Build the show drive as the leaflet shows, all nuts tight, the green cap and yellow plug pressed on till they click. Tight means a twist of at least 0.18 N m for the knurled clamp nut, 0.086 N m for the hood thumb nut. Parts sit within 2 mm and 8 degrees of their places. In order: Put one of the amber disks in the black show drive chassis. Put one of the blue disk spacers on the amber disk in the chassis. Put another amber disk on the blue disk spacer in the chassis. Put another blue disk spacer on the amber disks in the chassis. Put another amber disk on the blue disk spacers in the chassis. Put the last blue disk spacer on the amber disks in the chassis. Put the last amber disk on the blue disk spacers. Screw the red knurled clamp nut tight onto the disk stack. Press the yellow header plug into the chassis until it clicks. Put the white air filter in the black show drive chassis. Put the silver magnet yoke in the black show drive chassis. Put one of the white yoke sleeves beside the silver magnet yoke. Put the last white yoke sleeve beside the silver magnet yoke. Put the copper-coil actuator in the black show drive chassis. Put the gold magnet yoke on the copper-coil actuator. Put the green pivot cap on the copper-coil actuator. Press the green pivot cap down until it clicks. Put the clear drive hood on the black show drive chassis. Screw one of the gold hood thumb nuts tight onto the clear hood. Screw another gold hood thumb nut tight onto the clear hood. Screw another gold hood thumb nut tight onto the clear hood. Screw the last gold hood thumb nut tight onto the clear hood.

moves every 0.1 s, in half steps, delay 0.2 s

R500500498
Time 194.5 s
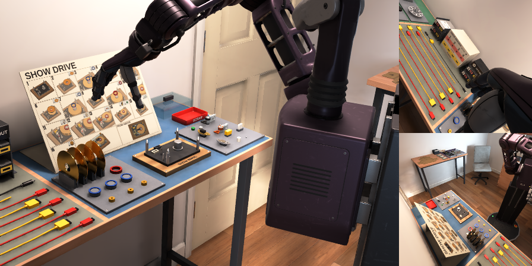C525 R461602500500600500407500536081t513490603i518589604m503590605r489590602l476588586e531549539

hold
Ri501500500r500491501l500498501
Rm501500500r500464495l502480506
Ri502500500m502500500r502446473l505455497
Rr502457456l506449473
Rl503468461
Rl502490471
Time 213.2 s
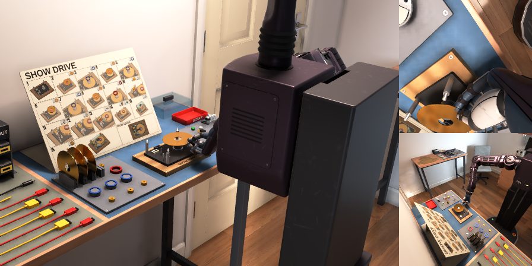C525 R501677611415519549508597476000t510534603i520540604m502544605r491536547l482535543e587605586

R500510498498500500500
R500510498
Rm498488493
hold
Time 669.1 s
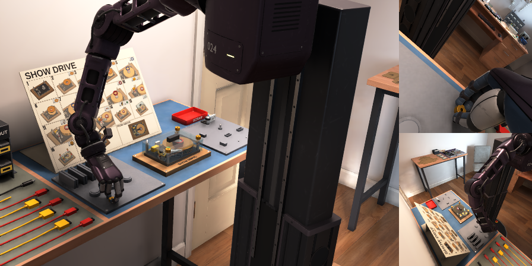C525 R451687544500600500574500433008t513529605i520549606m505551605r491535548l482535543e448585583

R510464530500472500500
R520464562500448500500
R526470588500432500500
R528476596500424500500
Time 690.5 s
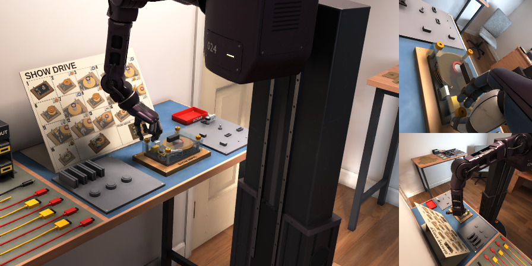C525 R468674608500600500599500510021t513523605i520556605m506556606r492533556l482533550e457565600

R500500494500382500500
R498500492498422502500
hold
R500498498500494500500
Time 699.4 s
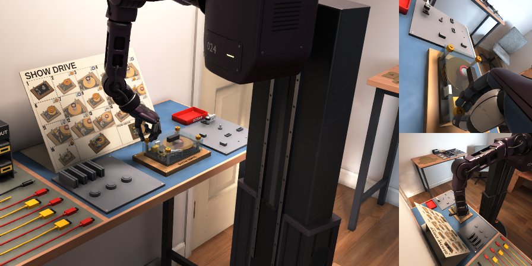C525 R469674608501600500600499509010t511526605i520548605m506549605r492534552l483533547e456565599

R500498496500628502500
R500498496498628502500r499501498l500501499
R500498496498628502500
R500498496500628500500e524518512
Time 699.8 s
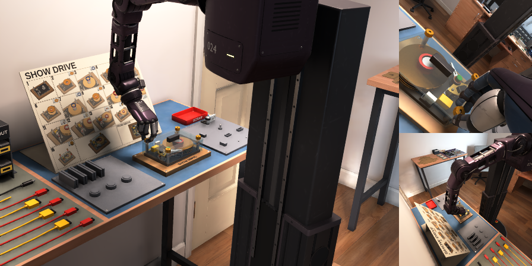C525 R468674608500600501569500428009t512526605i520548605m505548605r492534550l482534545e459568601

R500498496500628500500
R500500496500626502500
R498500496500628502500
R498498498500630500500
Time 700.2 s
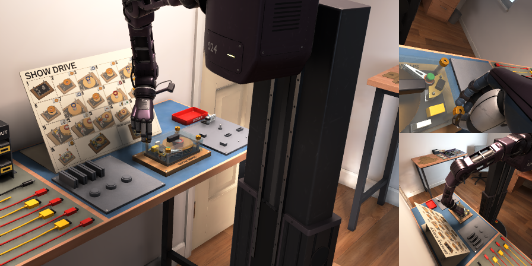C525 R468674607500600500488500401009t512526605i520549605m505548605r491535549l482535544e464570603

R498498498500630500500
R498498498500628502500
R498498498500626502500
R498500498500626500500
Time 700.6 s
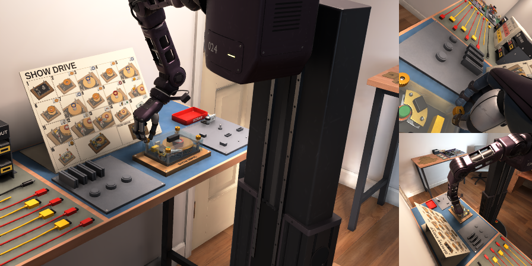C525 R468674608500600500410500457009t512526605i520548605m505548605r491535548l482535544e467569605

R500498498502618500500e486502492
R500498498502578500500m501498499
R500498498502534500500
hold
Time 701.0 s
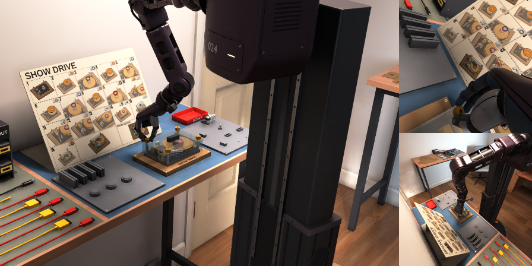C525 R468674608500600500408500538009t512527605i520549605m505549605r491535548l482535544e466569604

R500498498500500500500
hold
hold
hold
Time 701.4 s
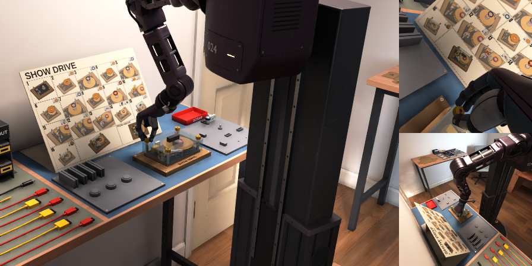C525 R468674608500600500410500545010t512527605i520549606m506549605r491535548l482535544e466569604

hold
R498498498
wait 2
Rt501504499i500498500m500498500
R498498496500496500500t500501500i500501500m500500501
R498498496500482500500t500498500i500502500m500502500
R498500496500462500500t500496500i500505500m500505500
R498500498500426500500t501495499i500507500m500507499r500500502l500500501
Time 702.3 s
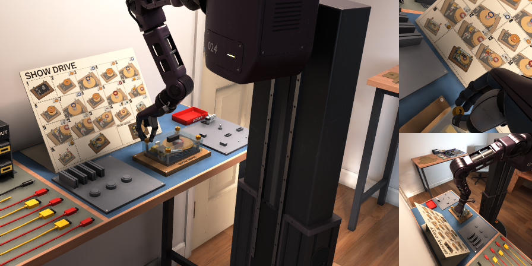C525 R468674608500600500409500542011t512525605i520549606m506550606r491535548l482535544e466569604

R498500498500394500500i500505500m500505500r500499504l500500502
R502498496500378500500t501499500r500500503l500500503
R504498496500372500500t500502500r500500503l501498504
R502498496500370500500t500502500r500500503
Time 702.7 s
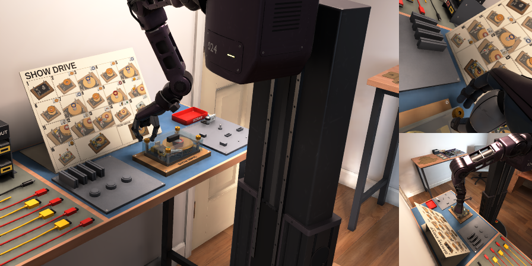C525 R467674608500600500400500498022t512521604i520555606m506556605r491535550l482535545e467569604

R500500496500372498500r500500502l500499502
R502500494500374498500r500500502l500500501
R502498496500374498500l500500501
R502498496500372500500
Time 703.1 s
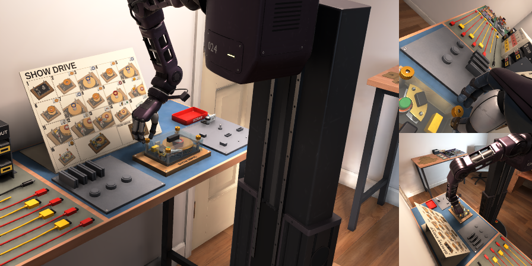C525 R468674608499600500439500421021t512522604i520556606m506556605r491534554l482533549e466570604

R502498496500372500500
R502498496500374498500
R502498496500374498500
R502498496500372498500
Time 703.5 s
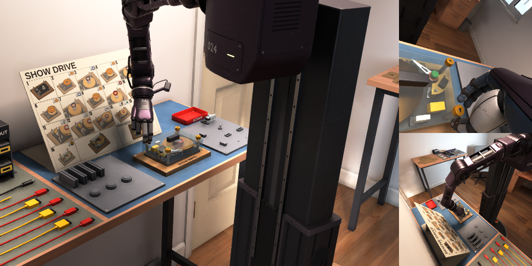C525 R468674608499600500523500403021t512522604i520556606m506556606r491534555l482533550e463570602

R500498496500372498500
R500498496500374498500
R500498496500374500500
R502498496500372500500
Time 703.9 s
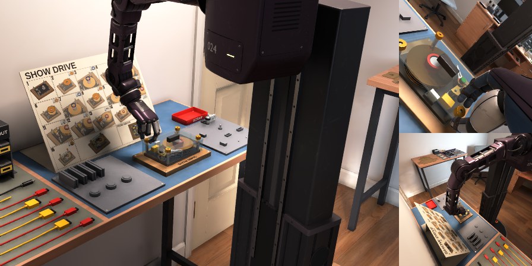C525 R468674608500600500594500466021t512522604i520556606m506556605r491534555l482533550e457566600

R500500494500372500500e488496492
R500500494500370500500
R498500492500380500500
R500500492500422500500
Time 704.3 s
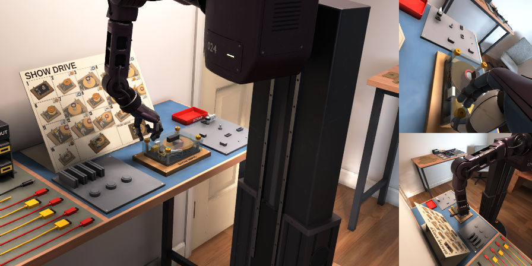C525 R468674609500600500591500542021t512522604i520556606m506556606r491534555l482533550e456564599

R500498492500468500500
R502498496
hold
hold
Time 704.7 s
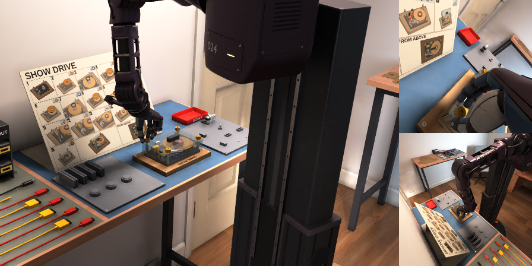C525 R468674608500600499553500585021t512522604i520556606m506556606r491534555l482533550e455565598

hold
hold
R504500498
hold
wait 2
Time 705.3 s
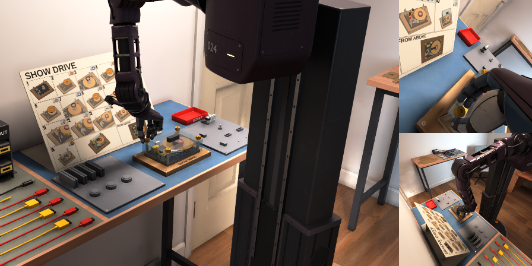C525 R468674608500600500553500585021t512522604i520556606m506556606r491534555l482533550e455565598

Rt500505500i500494500m500494500
R500498498
Rt500505500i500493500m500494500
Rt500499500i500493500m500494500
R500498498500502500500t500499500i500493500m500496500
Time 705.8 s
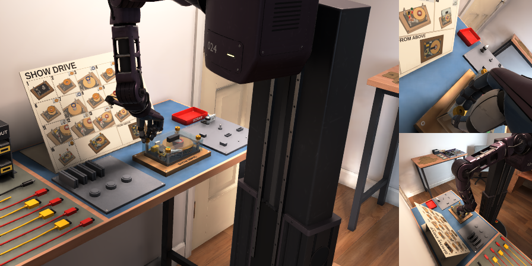C525 R468674608500600499553500585013t512525605i520551606m506551606r491534555l482533550e455565598

R500498498500504500500t501504499i499497499m499498499
R500500496500518500500t501511498i499497498m499497498r500500498l500500499
R500500496500536500500t501511497l501500498
R502498496502574500500t501507498i499498498m500498498r500500498
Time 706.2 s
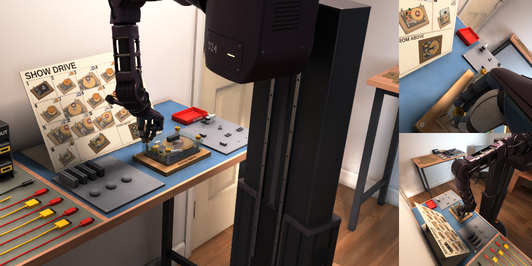C525 R468674608500600499555500583011t512525605i520547606m505549606r491534555l482533550e455565599

R502498498502606500500r500500498l501500498
R502498498500624500500i499497499r500500498l500500498
R502498496500626500500t501507498m500497499r500500498
R502498496500628500500t502508498i499496499r500500498l500501498
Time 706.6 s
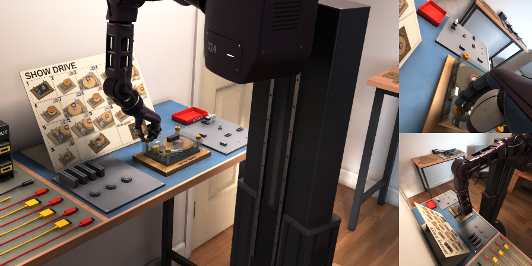C525 R468674608500600500591499541010t512526604i520548605m505549605r492534552l482533547e455564599

R502498496500628502500m500496499r500500498
R502498496500628502500t502508498
R500498496500628502500r500501498l500501499
R500498496498628502500
